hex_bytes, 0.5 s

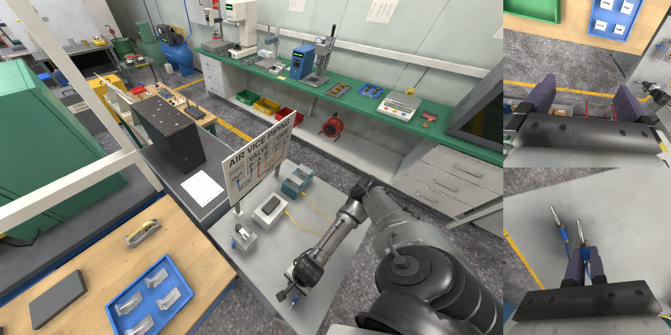R 168 808 77, -10 99 -11, -72 0 69, 12. L -404 320 -150, 0 100 0, 69 0 73, 94. Base. Camera 1717, 0 77 64, 100 0 0

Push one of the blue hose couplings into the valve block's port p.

71A8DC70176E817B55FFF800800800800800800000800800800
